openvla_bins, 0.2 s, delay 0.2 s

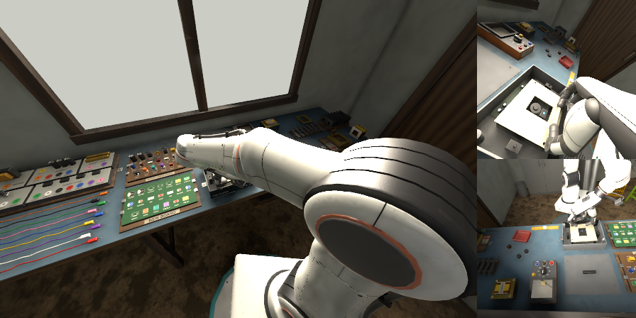R -26 99 696, -4 66 75, 93 -24 26, 27, tips 23 33 155, 24 98 155, 10 64 89, -14 61 79, -31 60 72. Base. Head 4 45. Camera 606, 0 -70 -71

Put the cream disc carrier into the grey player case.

128 129 129 128 128 128 22 128 127 129 128 127 126 128 128 128 128 128 128 128 128 128 128 128 128 128 128
